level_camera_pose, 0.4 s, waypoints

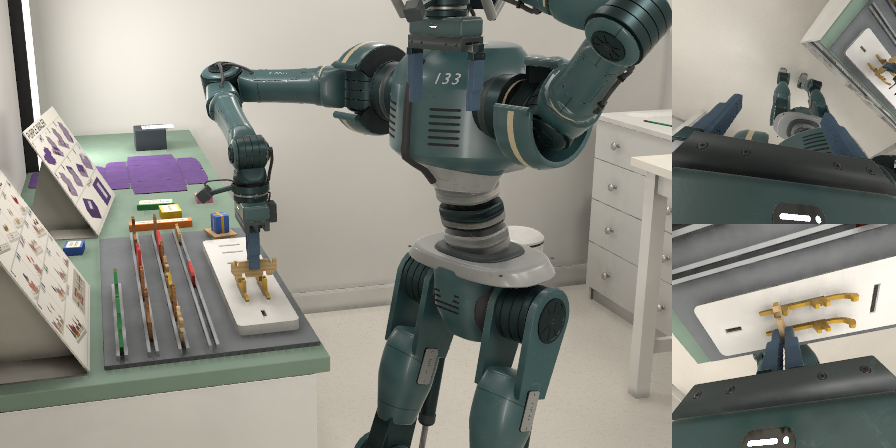R -161 525 1595, 0 100 0, -26 0 97, 5. L 160 189 1352, 0 100 0, -62 0 78, 110. Base. Camera 620, 0 27 96, 100 1 0
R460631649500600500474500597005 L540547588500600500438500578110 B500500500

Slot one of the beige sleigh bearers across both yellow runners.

R460634649500600500474500597000
